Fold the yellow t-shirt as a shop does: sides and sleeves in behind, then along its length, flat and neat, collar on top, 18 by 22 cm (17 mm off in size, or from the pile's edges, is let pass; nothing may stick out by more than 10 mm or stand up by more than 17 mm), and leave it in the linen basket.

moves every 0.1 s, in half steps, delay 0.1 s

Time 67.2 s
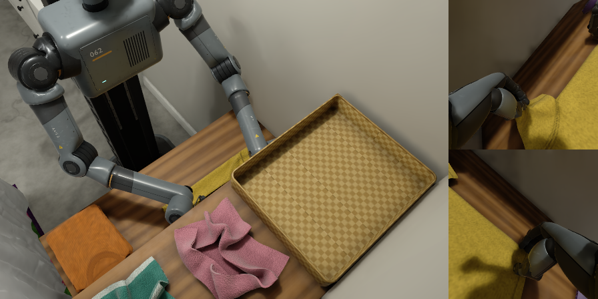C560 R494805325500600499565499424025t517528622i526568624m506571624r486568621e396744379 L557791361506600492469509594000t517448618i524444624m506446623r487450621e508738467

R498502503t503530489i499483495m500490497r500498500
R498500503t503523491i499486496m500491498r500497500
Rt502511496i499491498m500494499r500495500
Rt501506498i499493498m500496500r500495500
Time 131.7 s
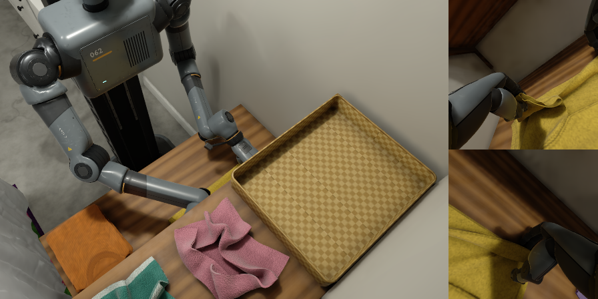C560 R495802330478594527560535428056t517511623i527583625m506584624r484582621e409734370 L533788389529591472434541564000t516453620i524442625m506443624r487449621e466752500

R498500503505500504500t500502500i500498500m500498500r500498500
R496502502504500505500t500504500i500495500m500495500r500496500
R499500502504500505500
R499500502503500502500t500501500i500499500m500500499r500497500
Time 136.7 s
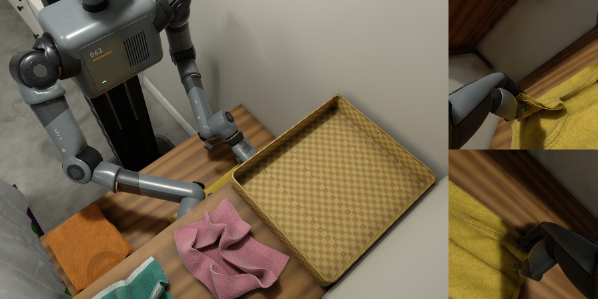C560 R486799338471589534557545431036t517520624i526573625m506573625r485573621e401738371 L533788388529591472434541564000t516453620i524442625m506443624r487449621e466752500

R486500517
R486500517
R486500517
R488500516
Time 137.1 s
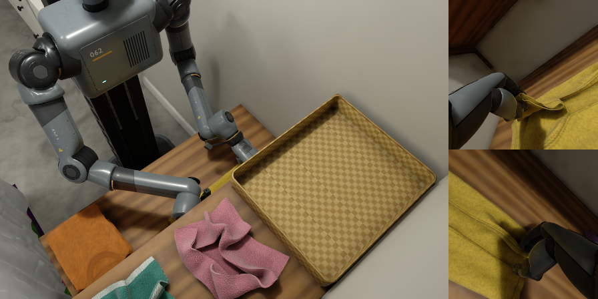C560 R483799342471589534557545431036t517520624i526573625m506573625r485573621e397740373 L533788388529591472434541564000t516453620i524442625m506443624r487449621e466752500

R489500515
R493500510
hold
hold
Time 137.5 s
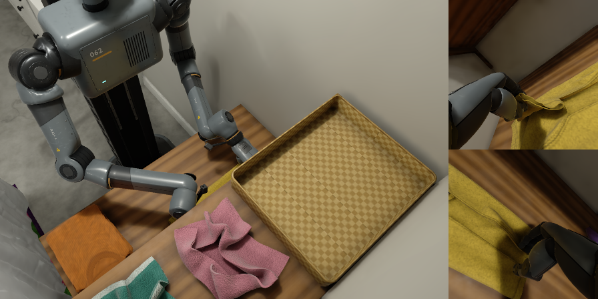C560 R481799344471589534557545431036t517520624i526573625m506573625r485573621e395741374 L533788389529591472434541564000t516453620i524442625m506443624r487449621e466752500

L499502502
L498504503498500499500e506498509
L495506506e508496513
L493508510497500498500e502496514
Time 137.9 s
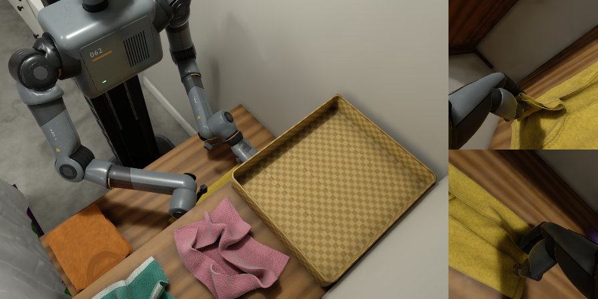C560 R481799344471589534557545432036t517520624i526573625m506573625r485573621e395741374 L532789389530591471435541563000t516453620i524442625m506443624r487449621e467752501

L492510511495500496500e495498514
L492512511496500495500e486498512
L492514511496500495500e478498506
L492516511496500495500e478498506
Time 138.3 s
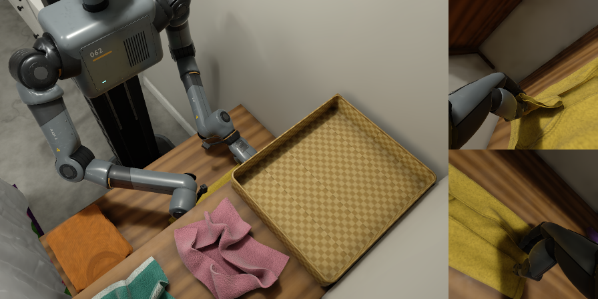C560 R481799344471589534557545432036t517520624i526573625m506573625r485573621e395741374 L530791391533589468436545562000t516453620i524442625m506443624r487449621e465751504

L492518511495500494500e484498508
L493518510494500495500e487498508
L493518510495500496500e490498507
L493516507495500496500e495498506
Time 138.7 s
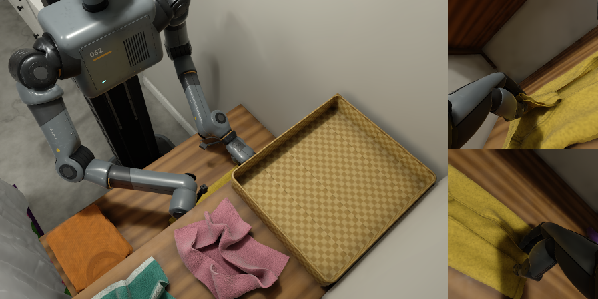C560 R481799344471589534557545432036t517520624i526573625m506573625r485573621e395741374 L529795393536587465438550560000t516453620i524442625m506443624r487449621e462751505

L494516505e501498506
L496516505498500496500e508498506
L498510503e514498508
L499506502498500499500
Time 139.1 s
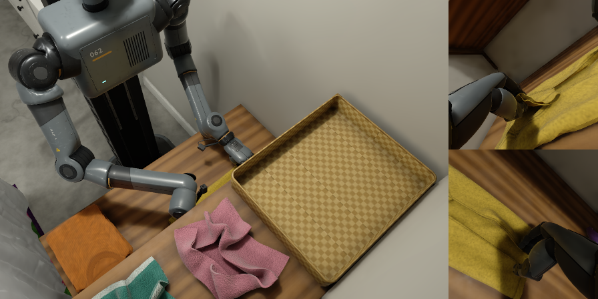C560 R481799344471589534557545432036t517520624i526573625m506573625r485573621e395741374 L528798394538585463439553559000t516453620i524442625m506443624r487449621e463750507

hold
hold
hold
hold
L501500498
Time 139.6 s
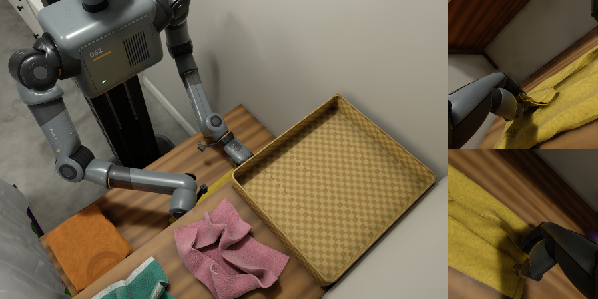C560 R481799344471589534557545432036t517520624i526573625m506573625r485573621e395741374 L528798394538585463439553559000t516453620i524442625m506443624r487449621e463750507

L505502496
L506502495
L506502492
L506502492
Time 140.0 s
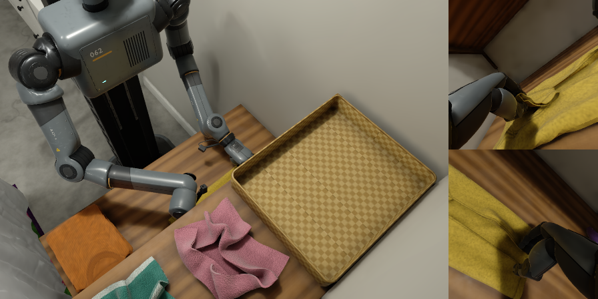C560 R481799344471589534557545432036t517520624i526573625m506573625r485573621e395741374 L529799393538585463439553559000t516453620i524442625m506443624r487449621e464750506

L505502494
hold
hold
hold
L499498502503500502500t505475486i498521490m500510495r500499500
